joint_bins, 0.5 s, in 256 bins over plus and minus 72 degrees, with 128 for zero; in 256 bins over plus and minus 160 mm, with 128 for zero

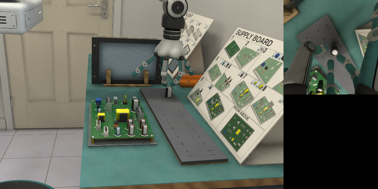R joints 2 46 98 0 36 81, 623 -14 70, 0 0 -100, 13 -99 0, 31, tips 0 -23 147, 113 -37 129, 14 19 147, -14 19 146, -113 -37 129. Torso joints 746. Base. Camera 366 -926 376, 17 92 -36, 99 -16 7

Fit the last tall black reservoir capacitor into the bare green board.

129 132 124 128 128 127 49 128 128 128 128 128 128 128 128 128 128 128 128 128 128 128 128 128 128 128
